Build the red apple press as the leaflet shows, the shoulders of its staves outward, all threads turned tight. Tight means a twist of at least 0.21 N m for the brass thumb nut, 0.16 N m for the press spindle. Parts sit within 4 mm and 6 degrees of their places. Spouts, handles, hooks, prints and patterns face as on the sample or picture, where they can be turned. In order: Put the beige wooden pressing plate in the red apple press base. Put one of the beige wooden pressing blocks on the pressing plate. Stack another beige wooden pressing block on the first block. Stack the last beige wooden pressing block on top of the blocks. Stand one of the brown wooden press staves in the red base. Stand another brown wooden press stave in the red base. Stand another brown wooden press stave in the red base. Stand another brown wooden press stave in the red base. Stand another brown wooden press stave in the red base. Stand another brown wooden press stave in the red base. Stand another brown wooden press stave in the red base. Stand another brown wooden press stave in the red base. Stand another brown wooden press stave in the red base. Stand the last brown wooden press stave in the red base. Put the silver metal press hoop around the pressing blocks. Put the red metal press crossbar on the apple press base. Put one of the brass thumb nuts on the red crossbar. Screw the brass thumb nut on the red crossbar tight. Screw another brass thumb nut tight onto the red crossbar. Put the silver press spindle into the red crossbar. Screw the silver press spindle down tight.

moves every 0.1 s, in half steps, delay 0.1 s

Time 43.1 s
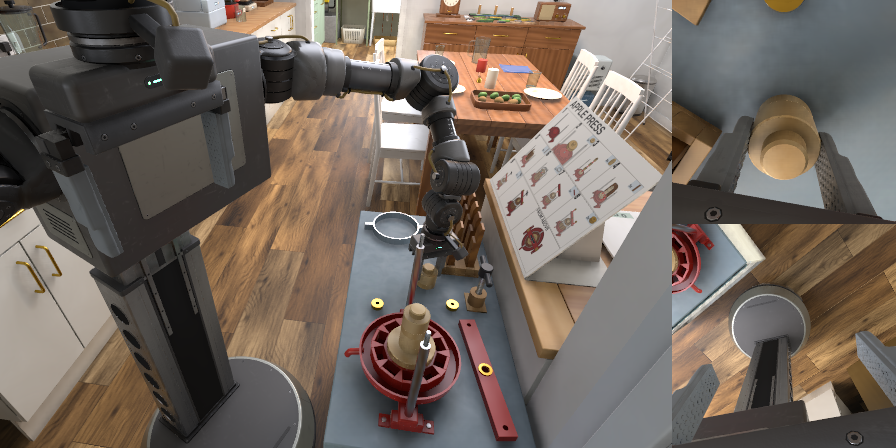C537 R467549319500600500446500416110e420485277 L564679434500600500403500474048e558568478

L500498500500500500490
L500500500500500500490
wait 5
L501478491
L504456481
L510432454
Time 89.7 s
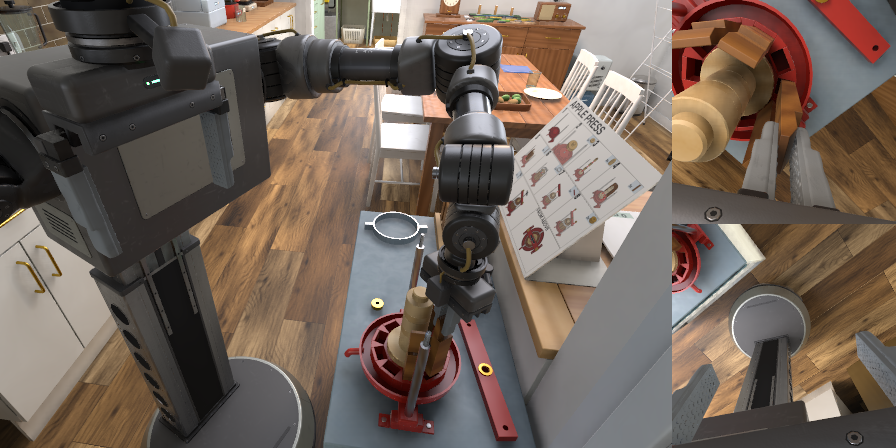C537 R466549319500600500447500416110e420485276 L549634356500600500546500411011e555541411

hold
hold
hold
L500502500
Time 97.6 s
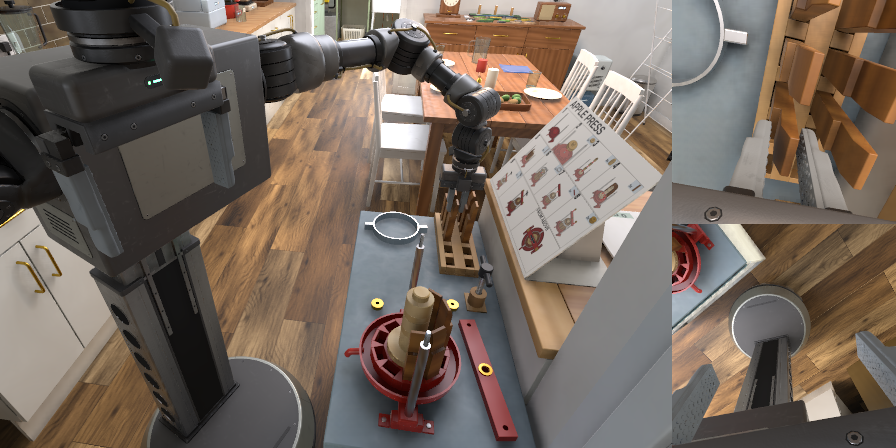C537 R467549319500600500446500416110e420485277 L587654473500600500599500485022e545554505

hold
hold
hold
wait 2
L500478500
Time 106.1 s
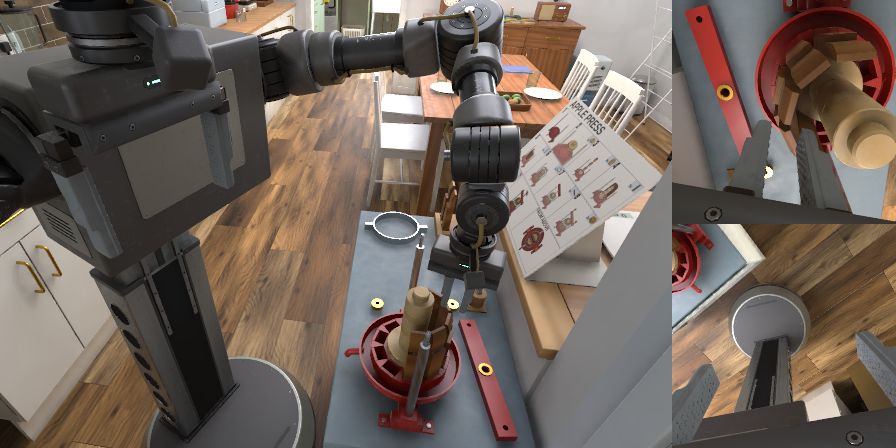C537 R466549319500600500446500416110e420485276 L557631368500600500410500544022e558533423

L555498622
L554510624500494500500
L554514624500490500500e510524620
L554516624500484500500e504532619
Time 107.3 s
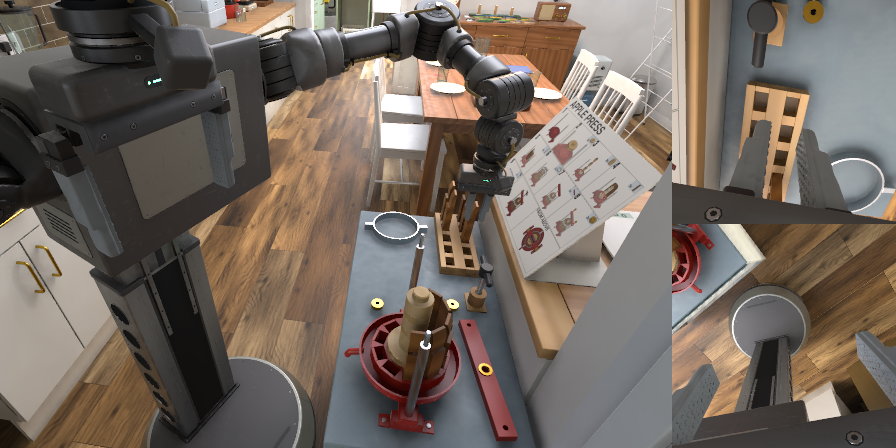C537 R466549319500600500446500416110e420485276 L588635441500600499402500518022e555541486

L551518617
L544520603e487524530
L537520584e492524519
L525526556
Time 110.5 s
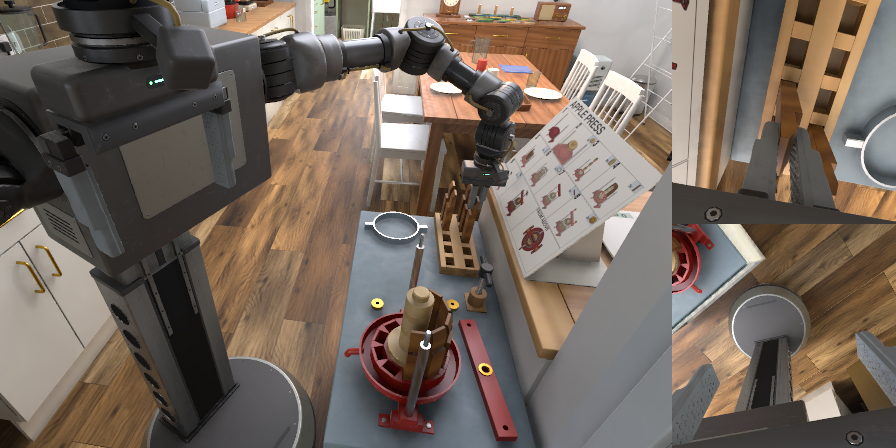C537 R467549319500600500446500416110e420485277 L600648471500600500401500515011e551551496

L452428453
L430444433502496501500
L414464417501482503500
L404478410499464502500
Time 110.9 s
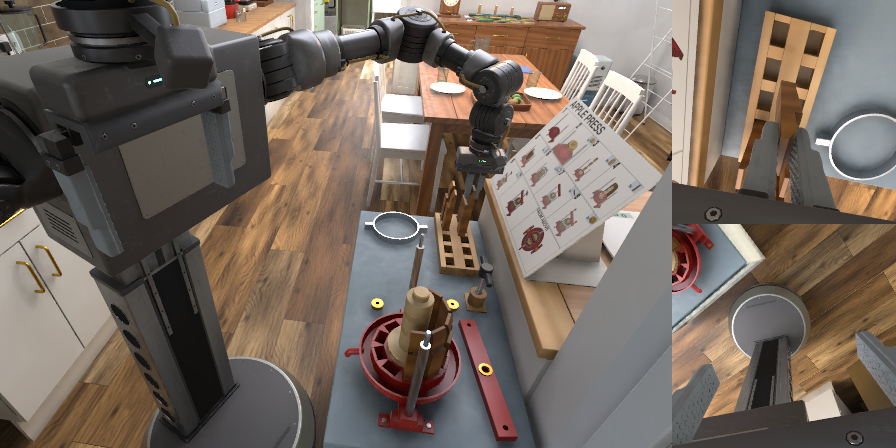C537 R466549319500600500446500416110e420485277 L590635461501600501401501513011e548546500

L397490410499442502500
L392496414499424502500e513494477
L391498416499414502500e520492463
L394496413499414502500e528490449
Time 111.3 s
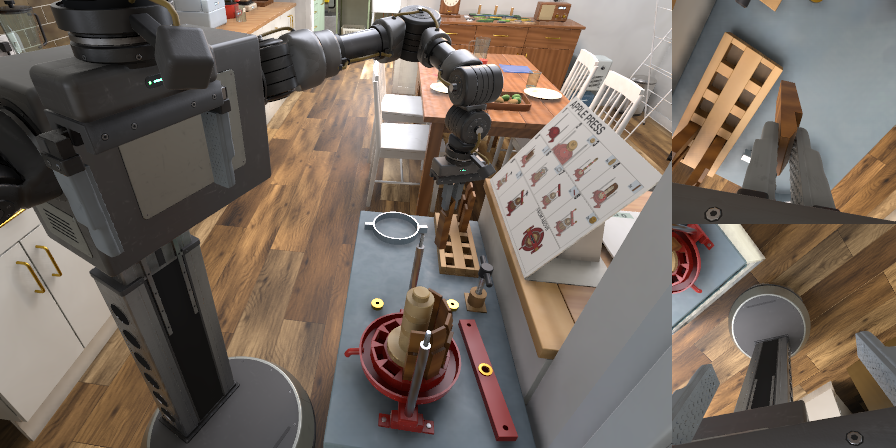C537 R467549319500600500446500416110e420485277 L570633444501600500404501471011e549545498

L402494406499424502500e535482420
L407490398499438502500e540474399
L413488393499462502500e539472379
L416486389e534474366
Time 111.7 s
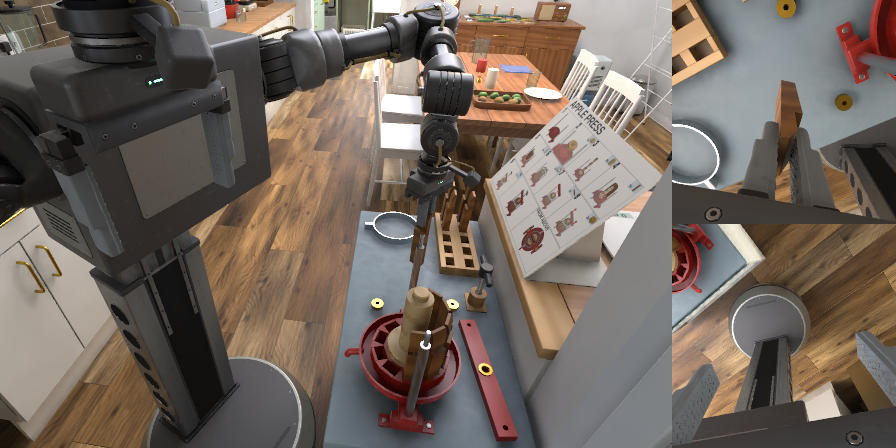C537 R467549319500600500446500416110e420485276 L552631425501600500428501430011e556541484

L421488388
L422488384
L428490386
L432490383499500502500e487472346
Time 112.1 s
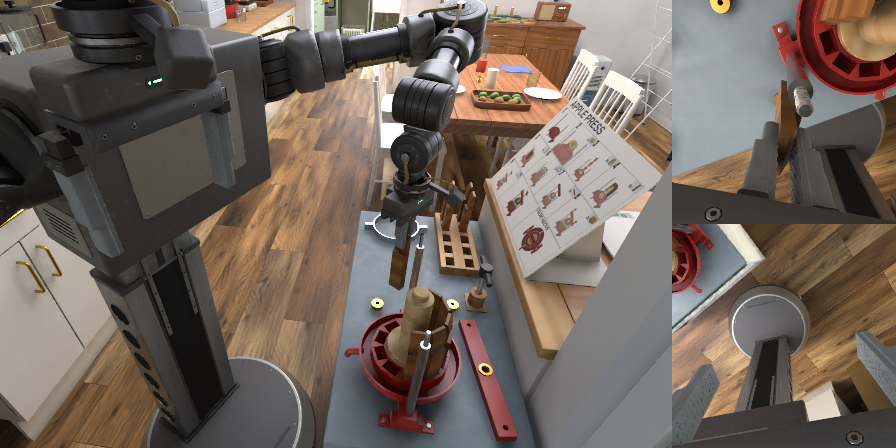C537 R467549319500600500446500416110e420485277 L537629403501600500430501428011e562537456

L439494381e475464352
L445496378e467474361
L459504375e463498373
L472510377e463510390
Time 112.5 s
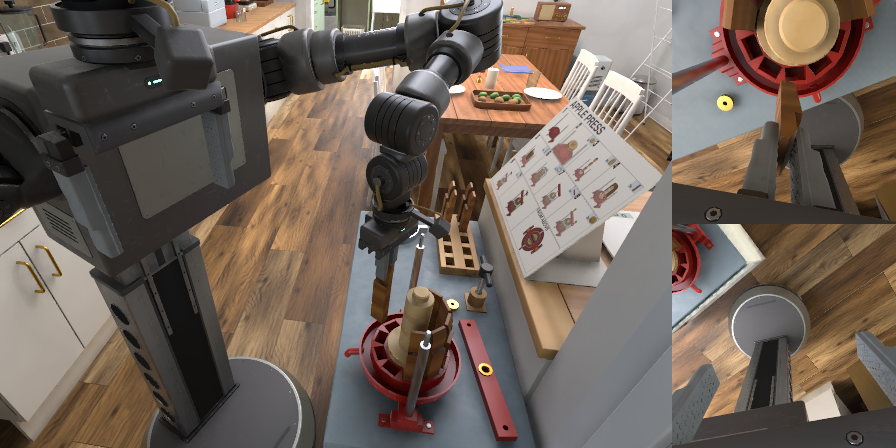C537 R466549319500600500447500416110e420485276 L525628379500600500430500428011e558532426

L495518390
L515524411
L526528440
L527524468
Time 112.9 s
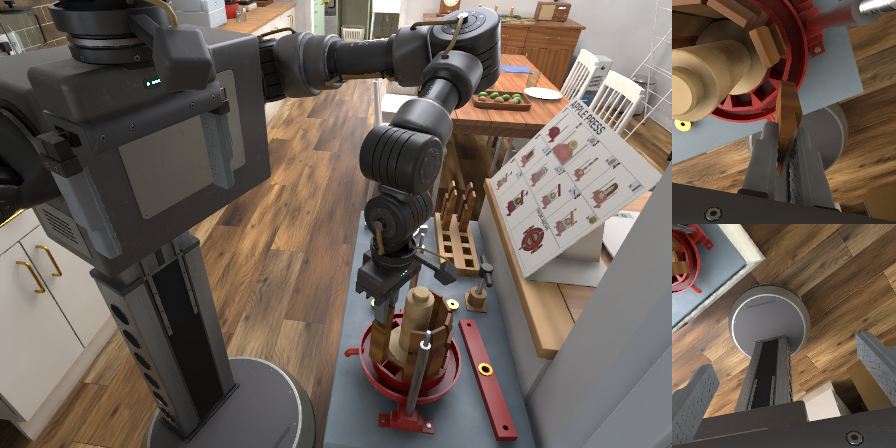C537 R466549319500600500446500416110e420485277 L525632358500600500430500428011e552535407

L518516488
hold
L502500501
hold
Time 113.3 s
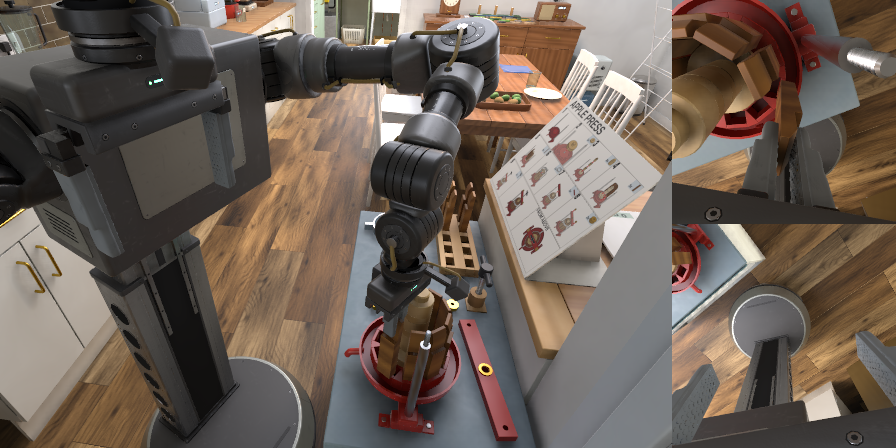C537 R467549319500600500446500416110e420485276 L528634355500600500430500428011e551538405

hold
L503500502
L505500506
L509500508
L508500510
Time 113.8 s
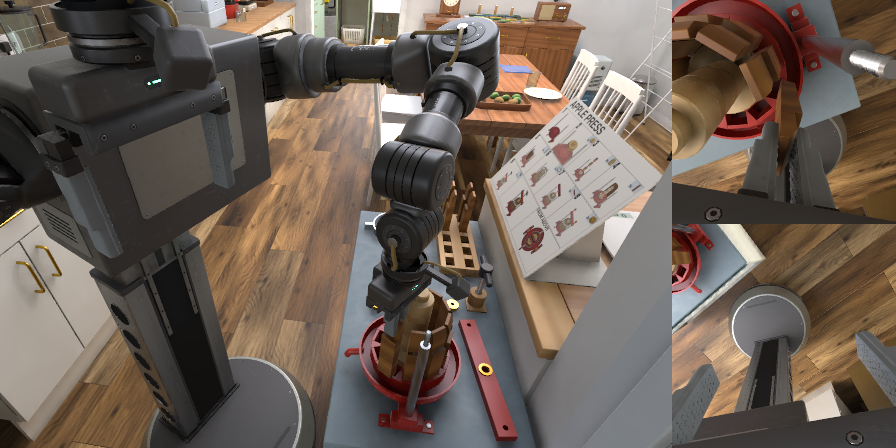C537 R466549319500600500446500416110e420485276 L528634355500600500430500428011e551538405

L509500508
L509500508
L509500508
L508502510
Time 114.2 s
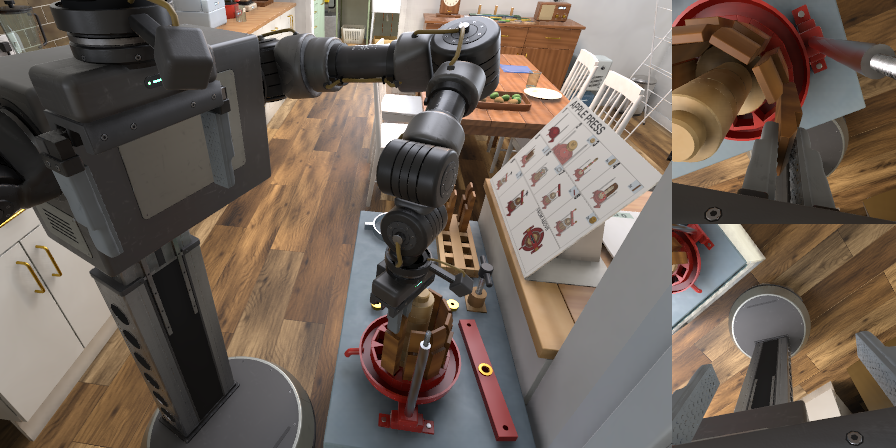C537 R466549319500600500446500416110e420485276 L530635357500600500430500428011e552538407

L507504507
L502508504
L500510500
L498512499
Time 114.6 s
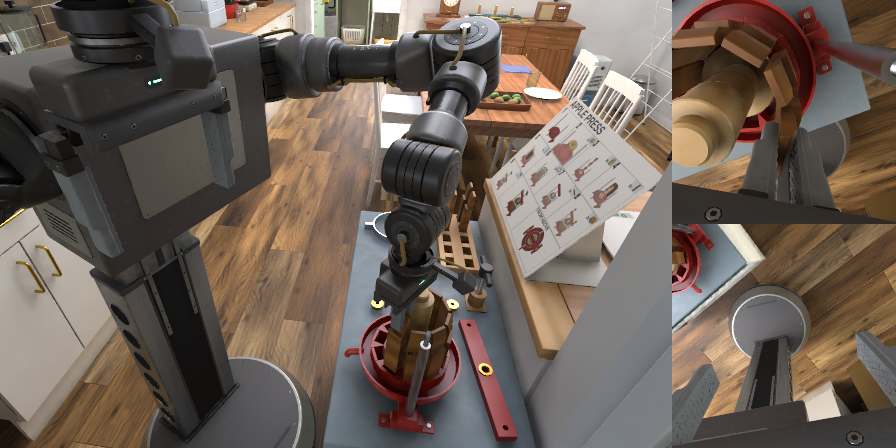C537 R467549319500600500446500416110e420485276 L531635359500600500430500428011e553538408

L500512500
L500512500
L500512500
L500512500
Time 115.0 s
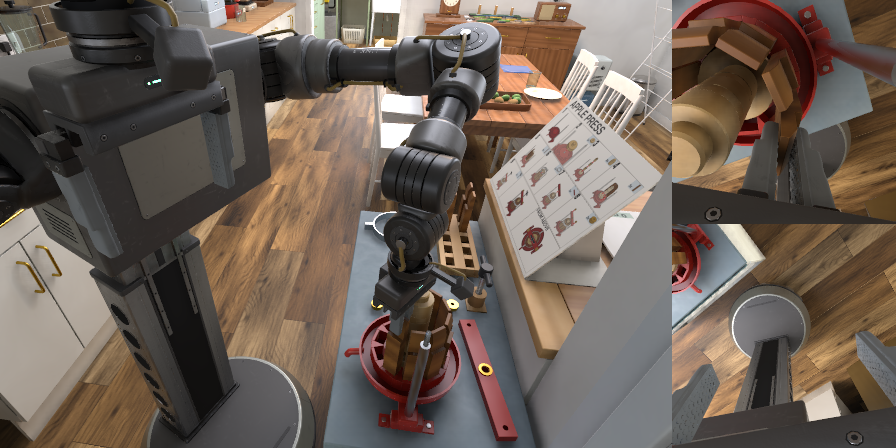C537 R466549319500600500446500416110e420485276 L531638359500600500430500428011e553540408

L500512500
L500512500
L500512500
L500512500
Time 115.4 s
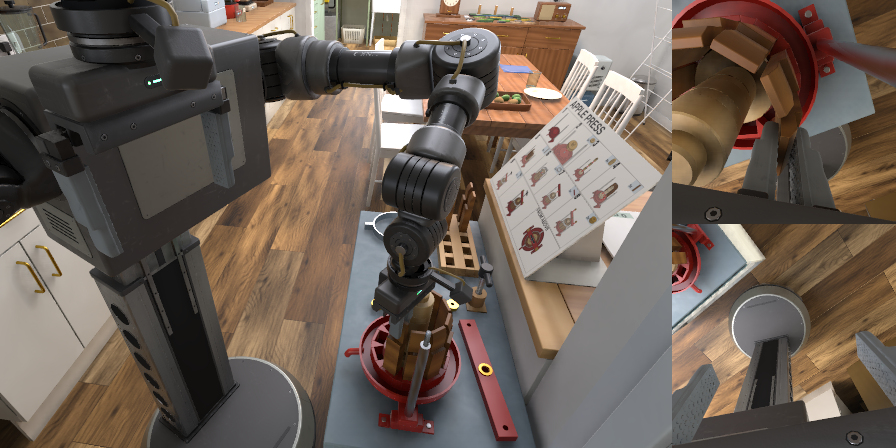C537 R466549319500600500446500416110e420485276 L531641359500600500430500428011e553542408

L500512500
L500512500
L500512500
L500508500
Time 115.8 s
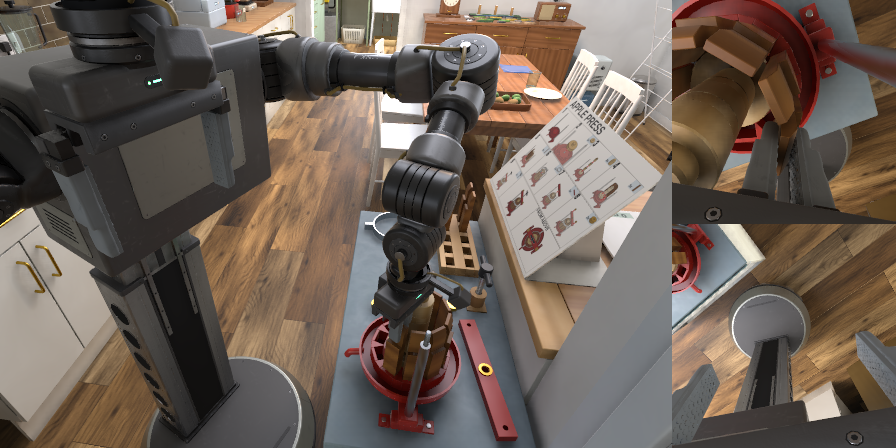C537 R466549319500600500446500416110e420485276 L531643359500600500430500428011e553544407

L500504500
hold
hold
L500502500500500500511
hold
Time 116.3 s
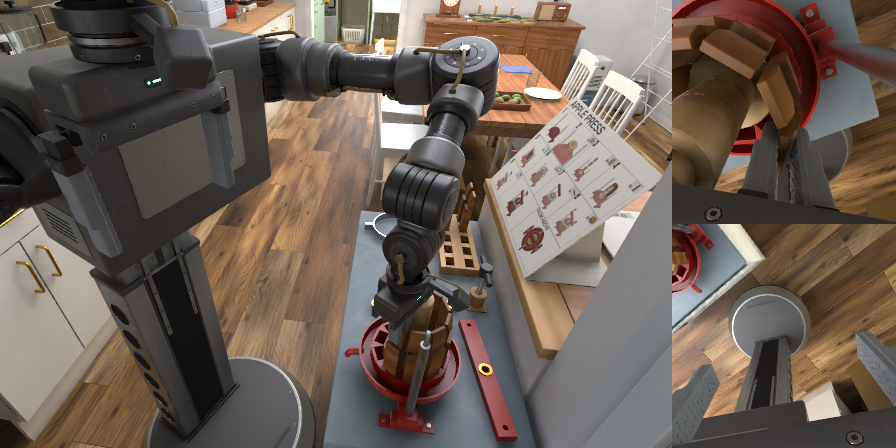C537 R466549319500600500446500416110e420485276 L531644358500600500430500428011e553545407

hold
hold
hold
hold
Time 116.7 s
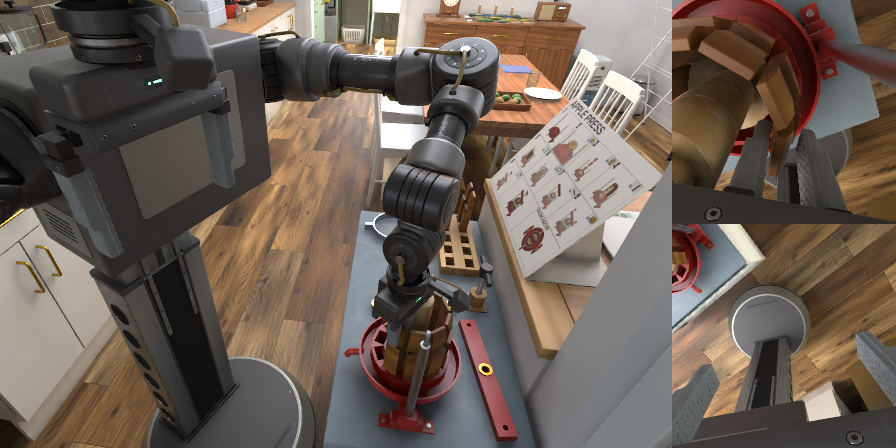C537 R467549319500600500446500416110e420485276 L531644358500600500430500428022e553545407

hold
hold
hold
hold
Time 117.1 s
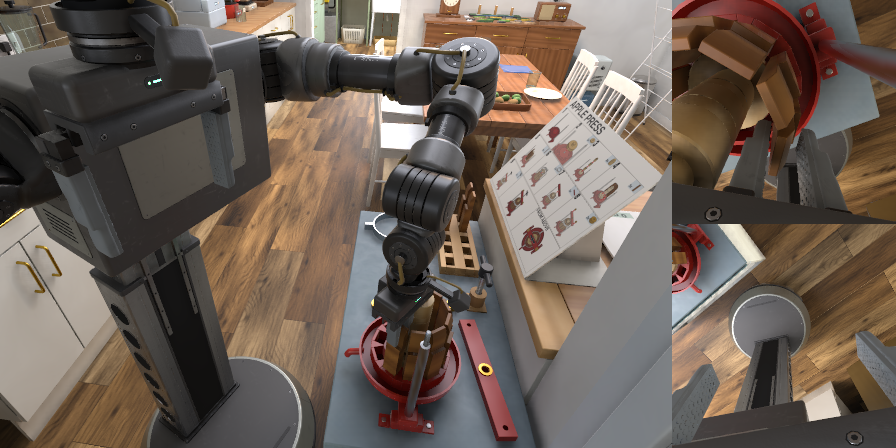C537 R467549319500600500446500416110e420485276 L531644358500600500430500428022e553545407

hold
hold
hold
hold
hold
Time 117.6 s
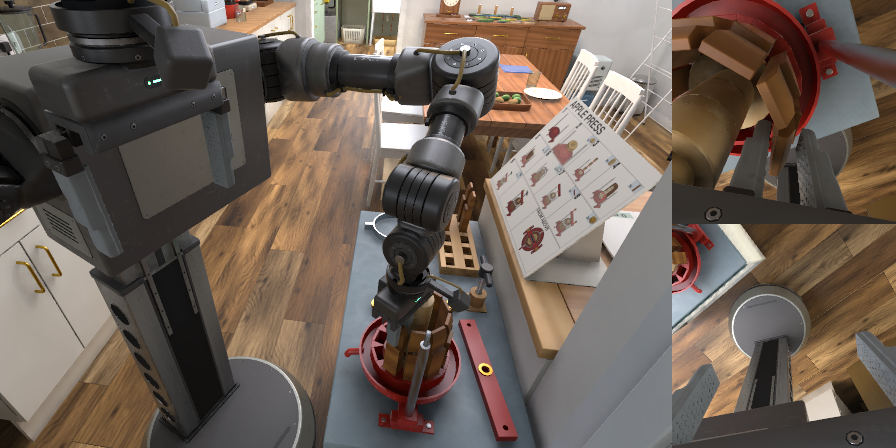C537 R466549319500600500446500416110e420485276 L531644358500600500430500428022e553545407

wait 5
L499476502
L501450503e499458509
L505416506e498432518
L509400516
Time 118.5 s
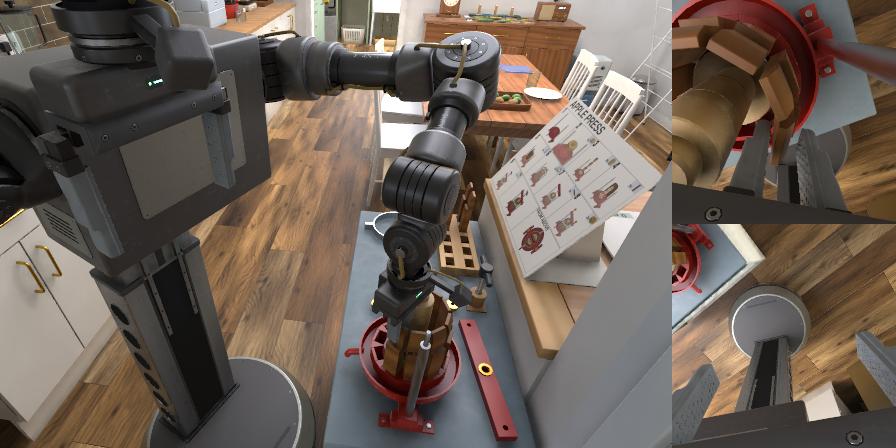C537 R467549319500600500446500416110e420485276 L531640359500600500430500428022e553542408

L523398537
L540416561
L558440588500494500500
L566464606500486500500
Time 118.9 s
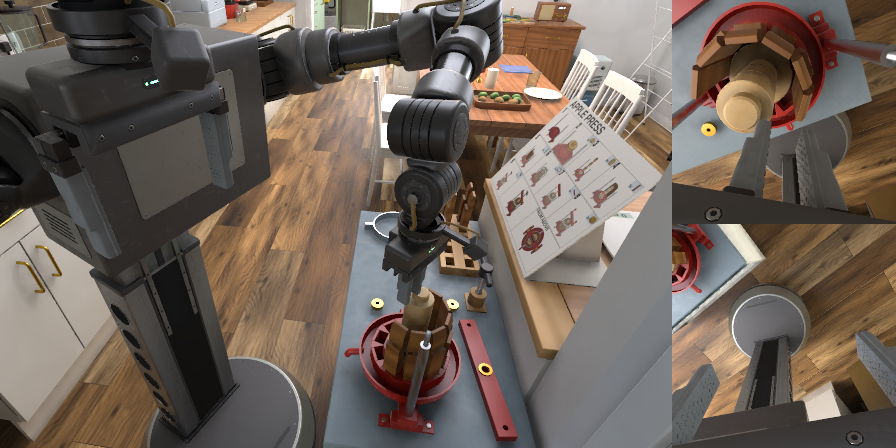C537 R466549319500600500446500416110e420485276 L536621365500600500430500428022e555528419

L570486618502472501500e523490629
L568500621502458501500e517502628
L563512620502444501500e513516630
L560518621500434500500e505524627
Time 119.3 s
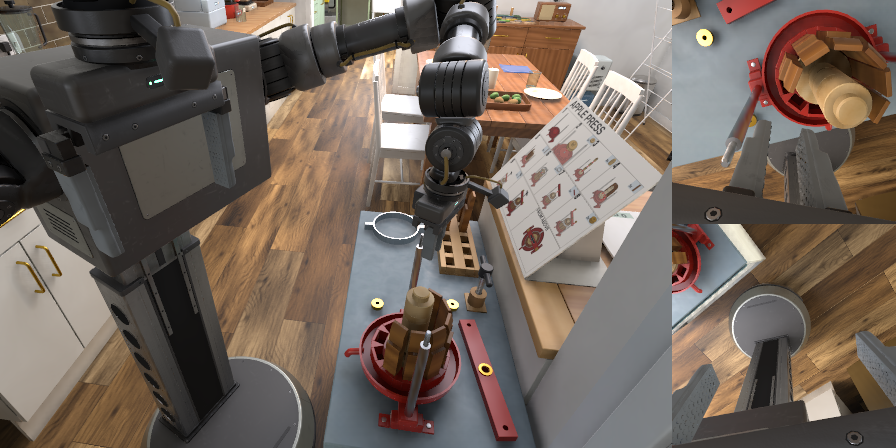C537 R467549319500600500446500416110e420486276 L549617388500600500444500417022e559525444

L559524623500428500500e496528626
L556526623500424500500
L554530624502420501500
L552532623501416498500
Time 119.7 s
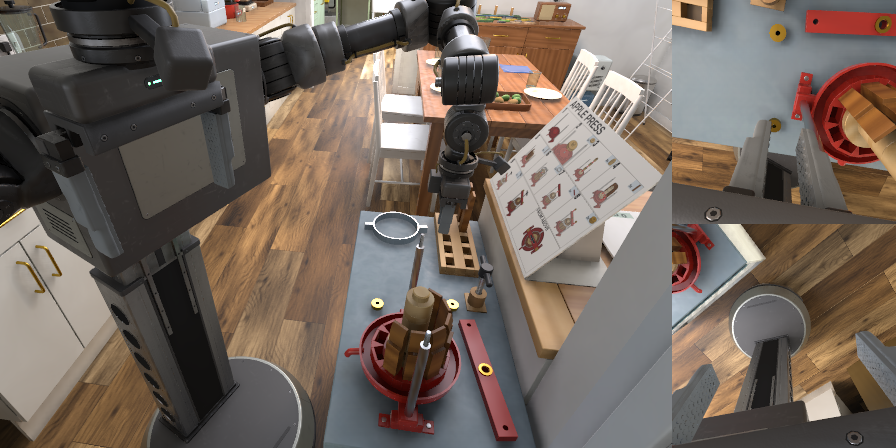C537 R467549319500600500446500416110e420485276 L560621412500600499489499401022e558531469

L554534624501414498500
L552532623501414498500e464534599
L551532624502416501500e462532588
L551530624500418500500e458532583
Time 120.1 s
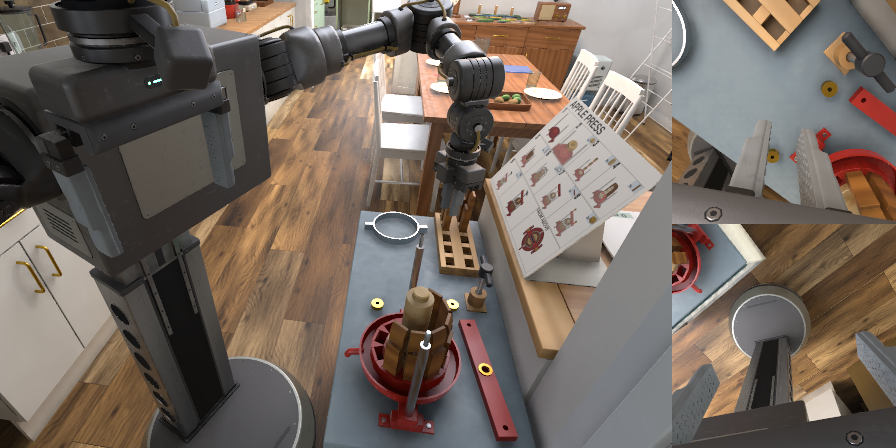C537 R467549319500600500446500416110e420485276 L570627436500600499545499411022e552539491

L550530626500420500500e457534577
L549526623501426498500e462530559
L551526624503432499500e466526550
L550526619501442498500e471524539
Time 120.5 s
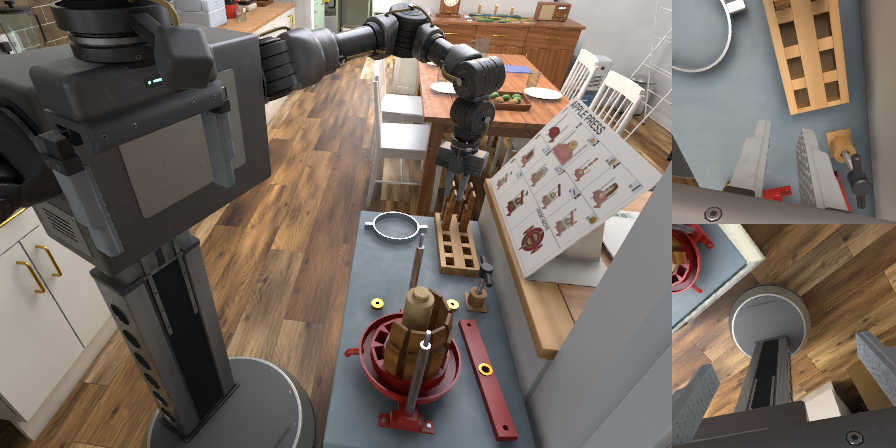C537 R467549319500600500446500416110e420485276 L580633462500600499586500449022e544545506

L545528604500452500500e481516524
L536530585501464498500
L524534553501480498500
L512536525501492498500
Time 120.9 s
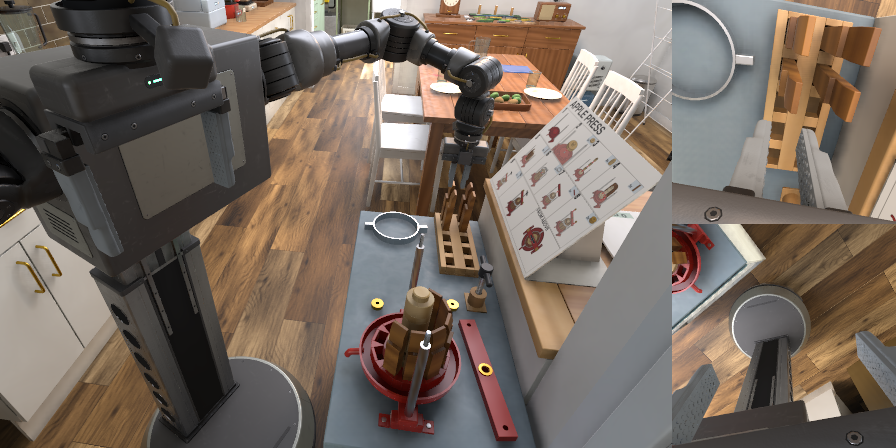C537 R467549319500600500446500416110e420486277 L588639483500600500598500482022e539549512

L505524506
hold
L501500498500500500500
L498500499
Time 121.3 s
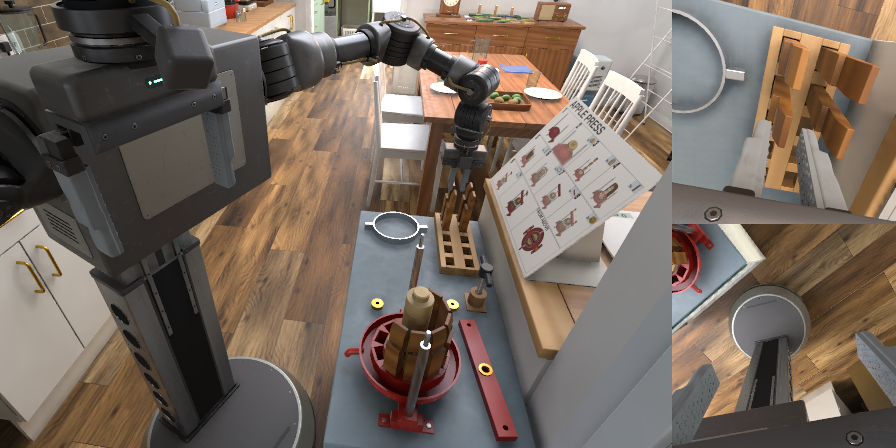C537 R467549319500600500446500416110e420486277 L590644487500600500599500485022e540550511

hold
L498506499
L497516498
L497526498
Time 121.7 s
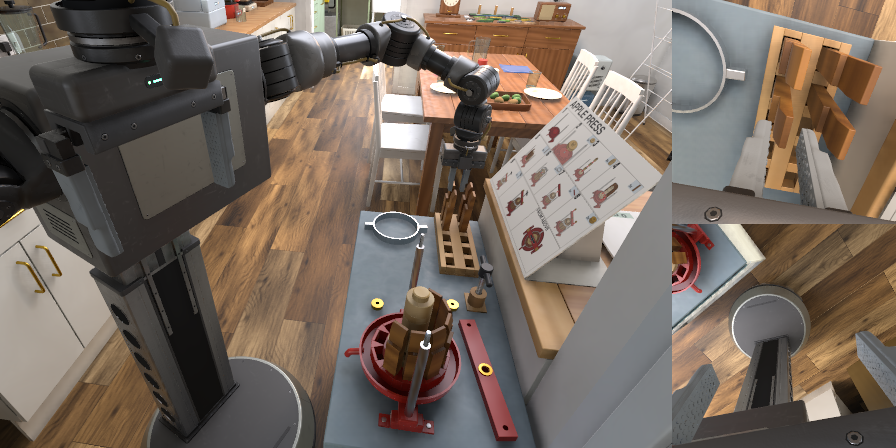C537 R467549319500600500446500416110e420486277 L590645487500600500599500485022e540551511

L498534499
L498536499e506520495
L498530499
L499520502
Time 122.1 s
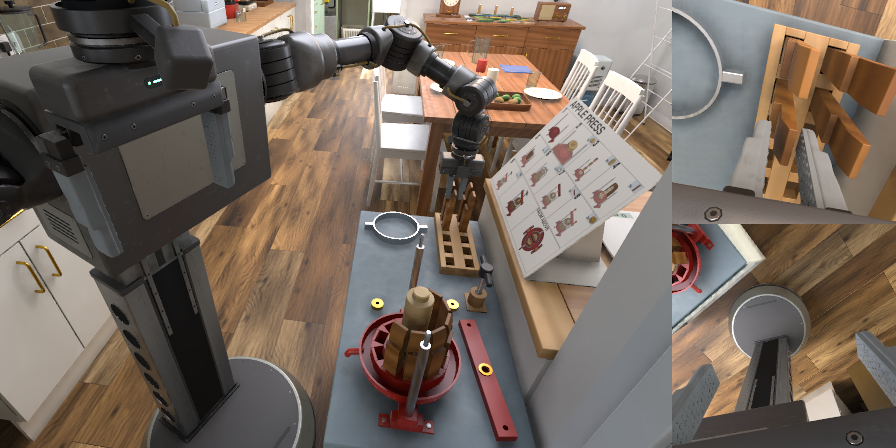C537 R467549319500600500446500416110e420486277 L589652486500600500599500485022e541553510

L500508500
hold
hold
hold
L500500500500500500478
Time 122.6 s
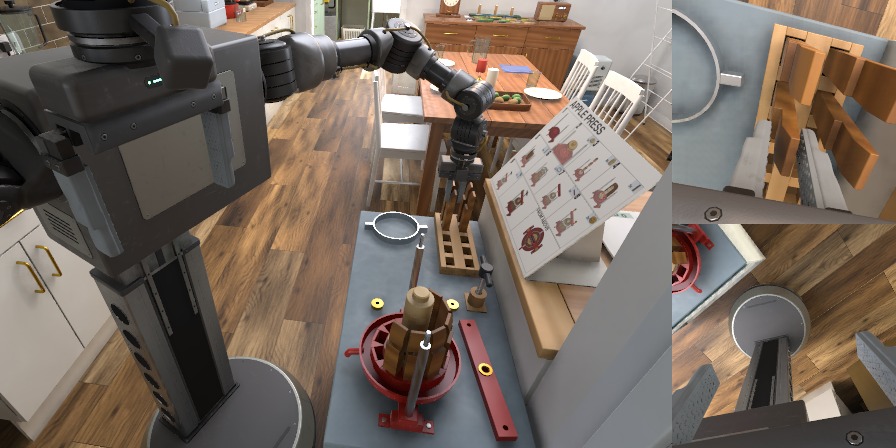C537 R466549319500600500446500416110e420486277 L589654486500600500599500485022e541554510

hold
hold
hold
hold
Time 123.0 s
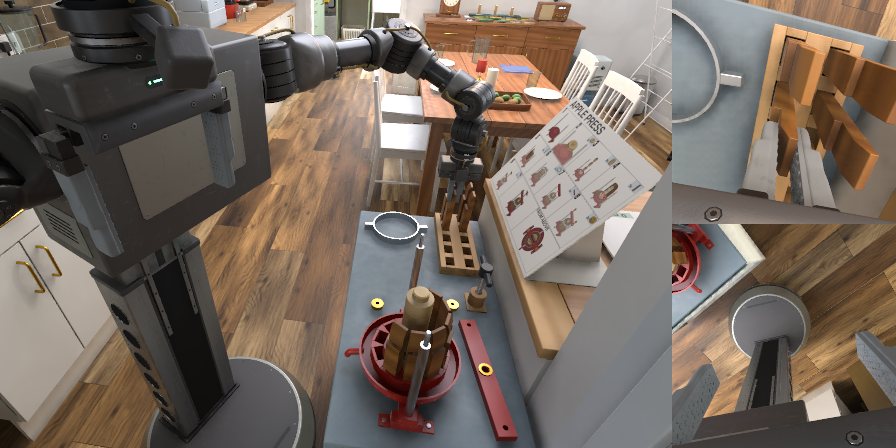C537 R467549319500600500446500416110e420486277 L589654486500600500599500485011e541554510

hold
L500476500
L498448499
L492420490
L483408476
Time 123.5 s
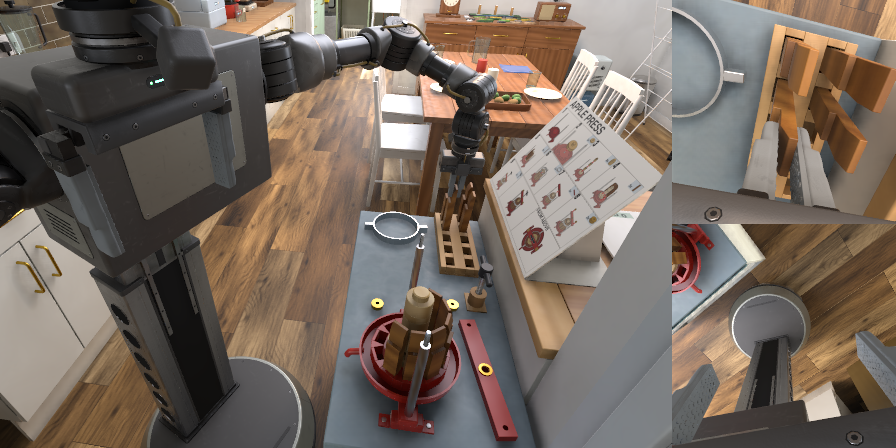C537 R467549319500600500446500416110e420486277 L589647486500600500599500485011e540553511

L466416447
L448436421
L433460399500496500500
L426478389500492500500
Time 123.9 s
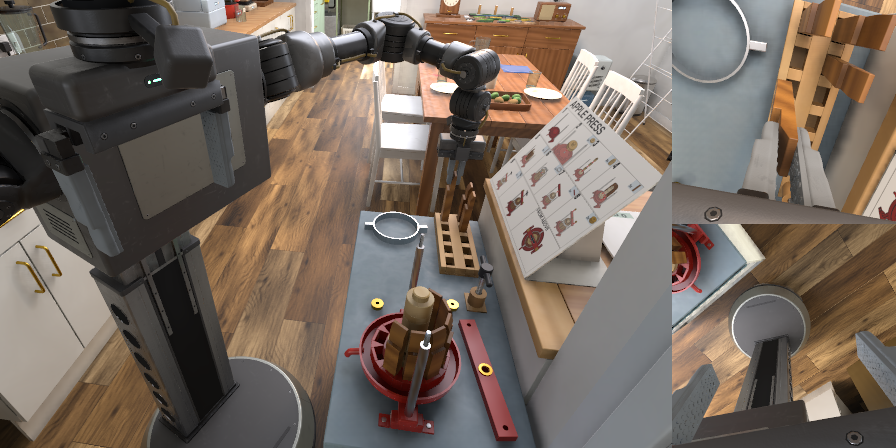C537 R466549319500600500446500416110e420486277 L582632475501600500599499486011e538550514

L419492382499490502500e531476461
L419498382499488502500e541466443
L417500383499486502500
L416500382501486503500
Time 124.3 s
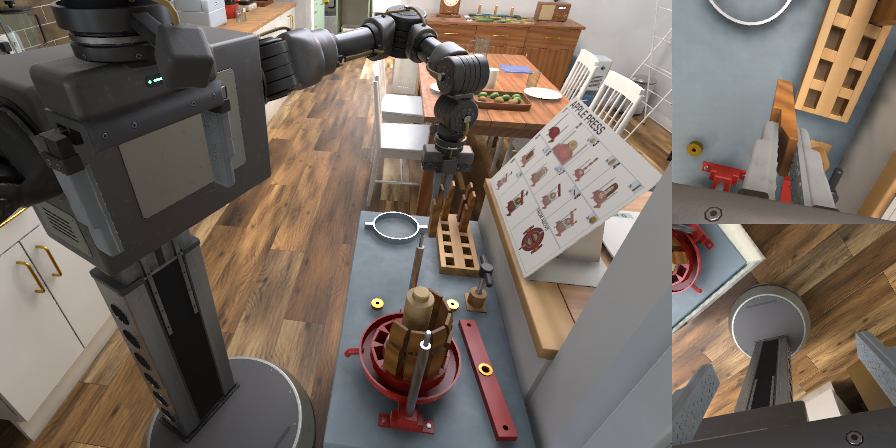C537 R466549319500600500447500416110e420485276 L567630452501600500600499493011e543545507

L416498382498484503500
L417498380498484503500e553474386
L417496380499484502500
L417496380501486503500
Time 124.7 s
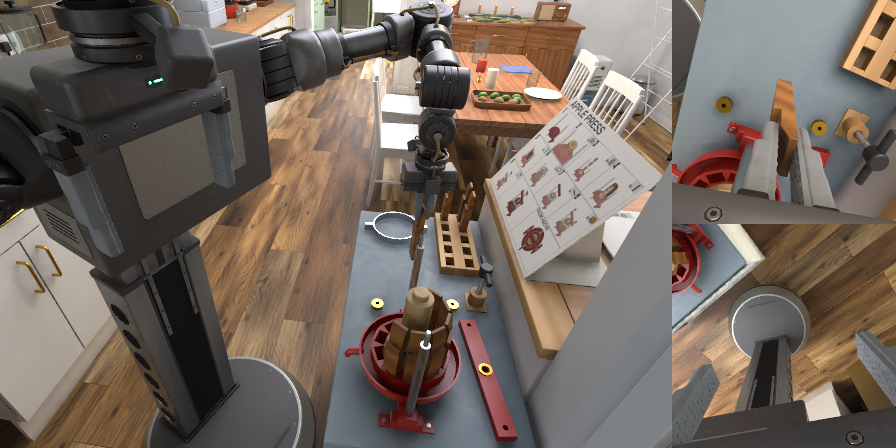C537 R467549319500600500446500416110e420486277 L551630429501600500600499504011e554541488

L419498377499486502500
L424498378499486502500
L426500377499488502500e508488336
L431502378499490502500e494490339
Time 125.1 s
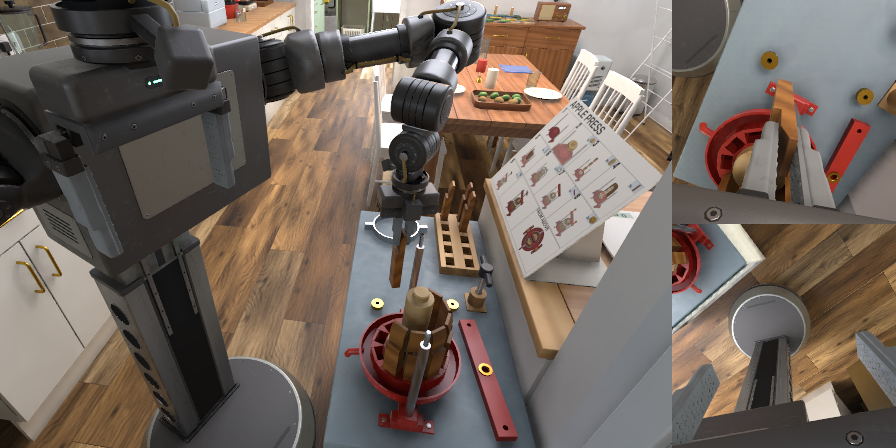C537 R467549319500600500446500416110e420485277 L536629405500600500599500513011e562538458

L440506375e481498344
L450508374e472504357
L470514385500498500500
L487516399
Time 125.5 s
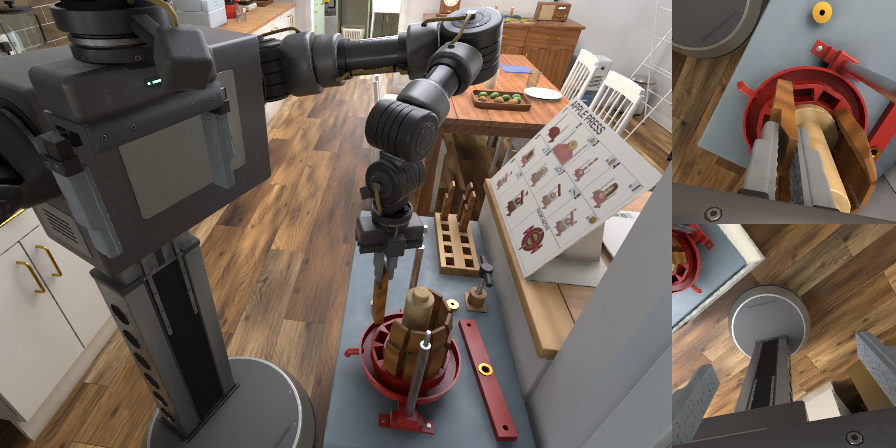C537 R466549319500600500446500416110e420485277 L525631380500600500599500517011e559537427

L509518431
L520516460
L517510485
hold
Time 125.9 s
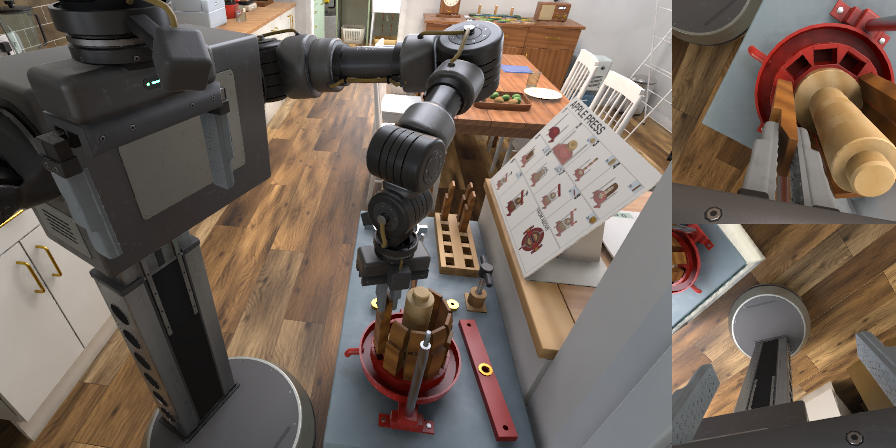C537 R466549319500600500446500416110e420485276 L527634367500600501598500518011e556540414

hold
hold
L500498500
hold
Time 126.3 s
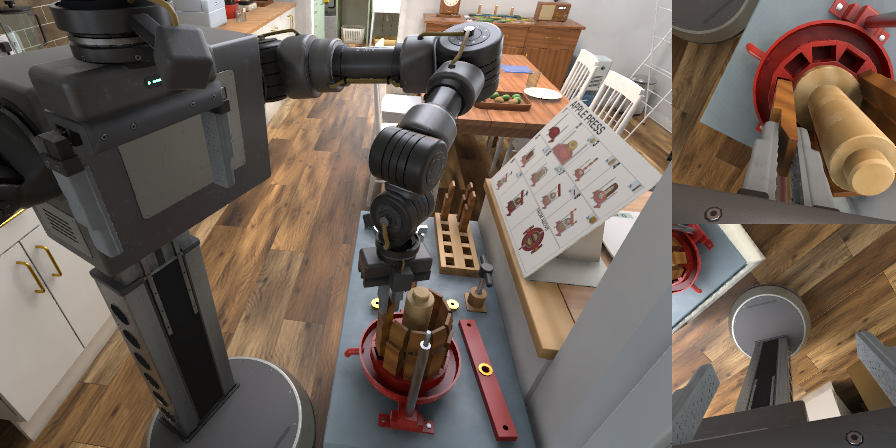C537 R466549319500600500446500416110e420485276 L527634367500600500598500518011e556540414

hold
hold
L502498501
hold
hold
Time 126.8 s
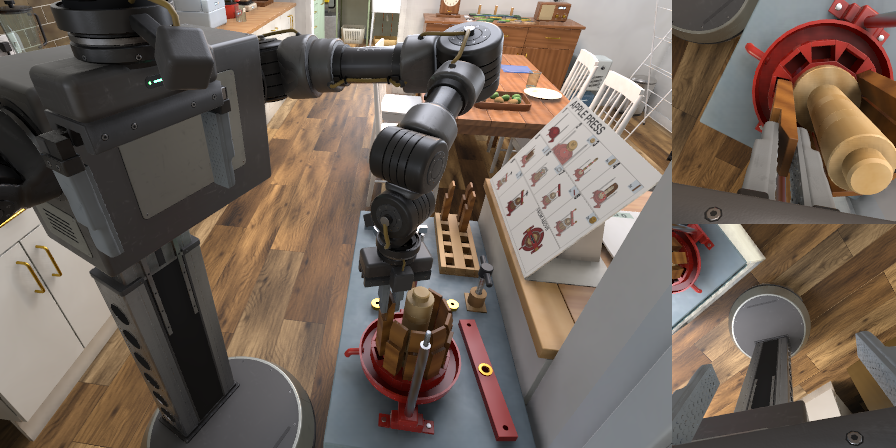C537 R466549319500600500446500416110e420485276 L527634367500600500598500518011e556540414

hold
L500502500
L498506499
L497512501
L497512501
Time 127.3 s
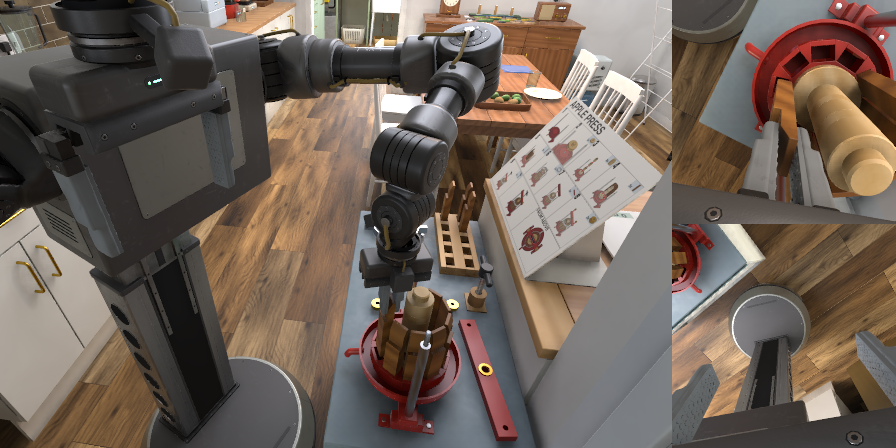C537 R467549319500600500446500416110e420485276 L527635367500600500598500518011e556541414

L498512499
L500512500
L500512500
L502512501
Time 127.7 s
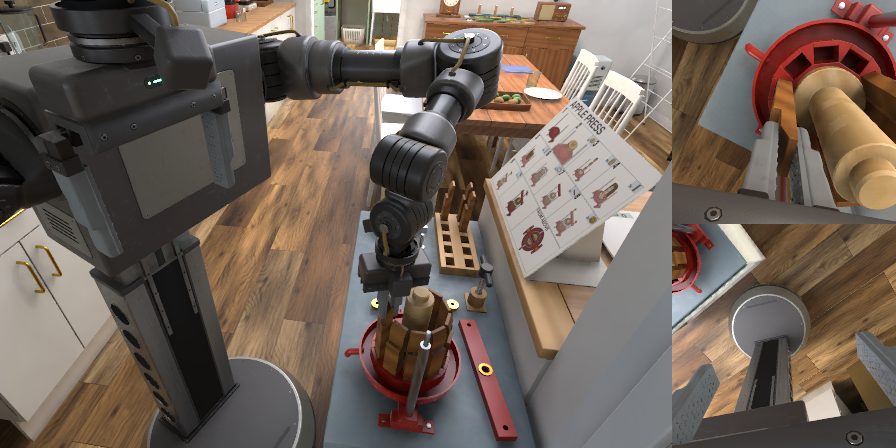C537 R466549319500600500446500416110e420485276 L527638367500600500598500518011e556543413

L500512500
L500512500
L500512500
L500512500
